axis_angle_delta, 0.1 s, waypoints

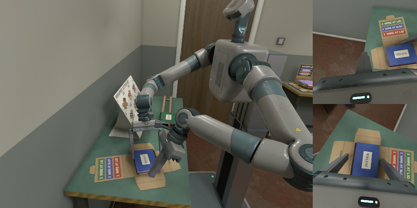R 505 251 52, -8 45 -89, 99 17 -1, 128. L 492 447 123, 45 7 -89, 17 -99 0, 0. Base. Camera 540 1001 670, -8 -91 -42, -100 6 5

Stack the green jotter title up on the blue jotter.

right position: -1.9 -2.0 2.3; rotation: -0.48 -0.44 0.76 0.7
left position: 0.0 -0.1 0.1; rotation: 0.25 -0.72 0.65 0.7; gripper: 0.0
base: -0.1 0.0 0.0
